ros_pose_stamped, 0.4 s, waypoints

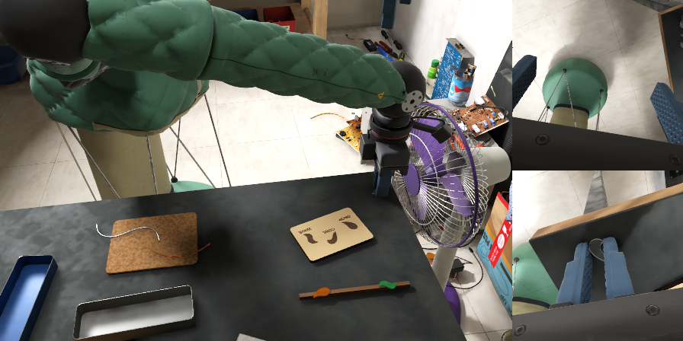R 769 -220 12, 0 0 -100, 49 -87 0, 13. L 710 -25 268, 0 0 -100, 0 -100 0, 110. Camera 899 -889 616, -39 66 -65, 88 47 -5
right_pose: {position: {x: 0.7693, y: -0.2201, z: 0.0120}, orientation: {x: -0.968, y: -0.253, z: 0.001, w: 0.001}}
right_gripper: {position: 0.0133}
left_pose: {position: {x: 0.7104, y: -0.0253, z: 0.2678}, orientation: {x: -1.000, y: 0.000, z: 0.001, w: 0.001}}
left_gripper: {position: 0.1100}

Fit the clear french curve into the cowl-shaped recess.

right_pose: {position: {x: 0.7682, y: -0.2223, z: 0.0290}, orientation: {x: -0.968, y: -0.252, z: -0.001, w: 0.000}}
right_gripper: {position: 0.0106}
left_pose: {position: {x: 0.7105, y: -0.0253, z: 0.2679}, orientation: {x: -1.000, y: 0.000, z: 0.001, w: 0.001}}
